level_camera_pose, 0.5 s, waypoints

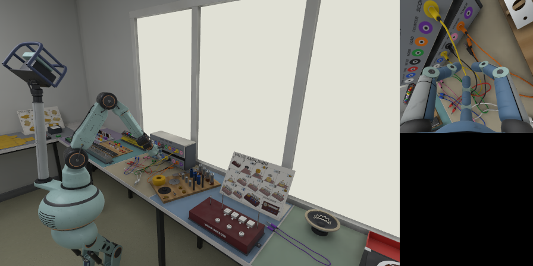R -299 711 1560, 33 76 56, -40 65 -65, 24, tips 0 -20 147, 17 10 146, -18 10 146. Base. Camera 857, 1 31 95, 100 -2 0
R425678640533576556460565435024t500500500i500500500m500500500 B500500500

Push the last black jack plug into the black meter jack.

R423682638530579553460561431024t500499500m500500501
